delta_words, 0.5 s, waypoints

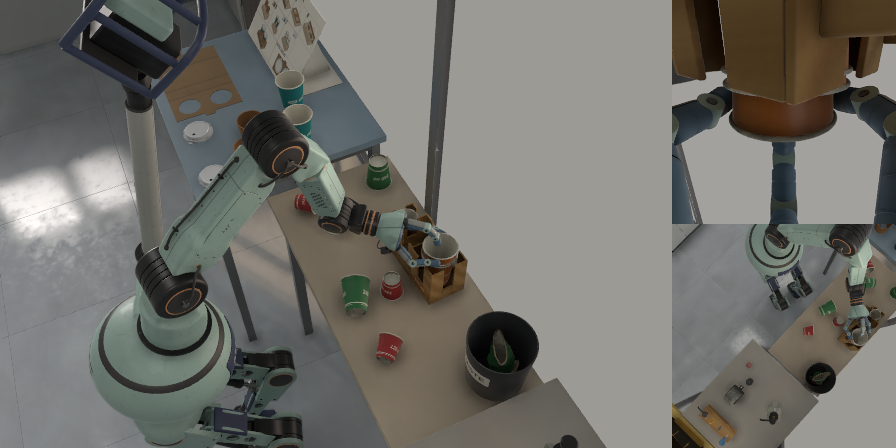R 166 1273 974, 95 16 -25, 30 -50 82, 53, tips 0 -50 146, 42 23 146, 5 -3 135. Base. Camera 1437, -5 77 63, 100 6 0

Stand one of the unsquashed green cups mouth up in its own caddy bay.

R right 0 open 23t500485499i514509499m500501500 B500500500
